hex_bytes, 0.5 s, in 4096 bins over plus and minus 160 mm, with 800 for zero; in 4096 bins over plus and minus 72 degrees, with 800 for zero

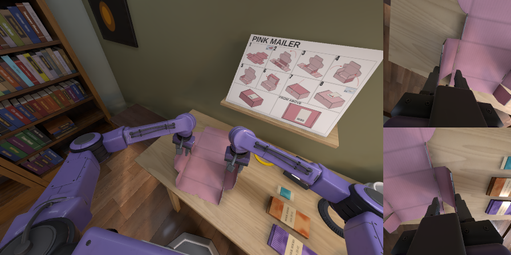R 200 574 299, 9 99 -4, 93 -10 -36, 41. L -47 574 393, -11 99 3, 93 11 -36, 40. Base. Camera 706, 0 71 70, 100 0 0

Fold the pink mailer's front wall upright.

67679F77688081D57791E90682474477D81DA836DA800800800
